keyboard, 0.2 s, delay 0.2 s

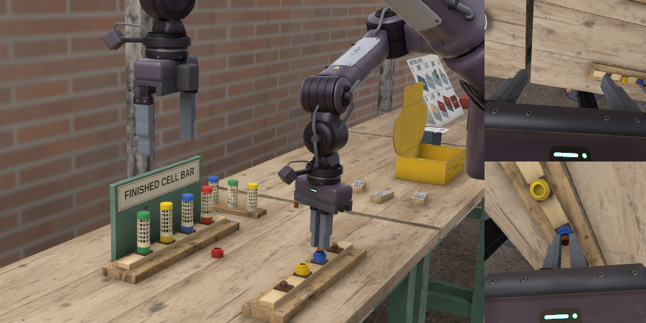R 161 477 1320, 0 100 0, -62 0 79, 11. L -106 227 1062, 0 100 0, 42 0 91, 110. Base. Camera 549, 1 24 97, 100 -2 0

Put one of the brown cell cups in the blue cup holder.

R> f2 z15
